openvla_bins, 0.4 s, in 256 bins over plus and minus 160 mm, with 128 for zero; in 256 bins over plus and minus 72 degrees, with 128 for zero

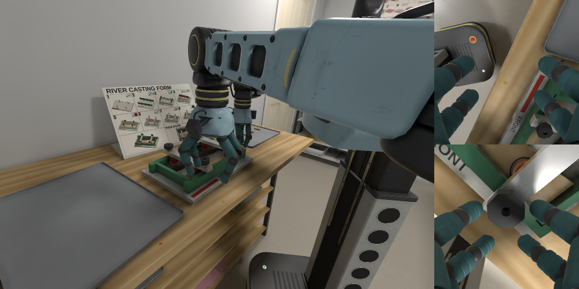R 82 -8 731, -4 92 39, -18 -39 90, 40, tips 18 -28 131, 19 28 131, -19 19 129, -19 -20 129. L -14 50 404, -3 92 39, -95 -15 28, 56, tips 19 36 131, 19 -36 131, -19 -36 131, -19 36 131. Base. Camera 376, 4 -92 -39

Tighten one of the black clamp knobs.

128 128 128 128 128 128 96 128 129 128 128 128 128 128 130 129 128 126 128 128 128 128 128 128 128 128 128 128 128 128 128 128 128 128 128 128 128 128 128 128 128
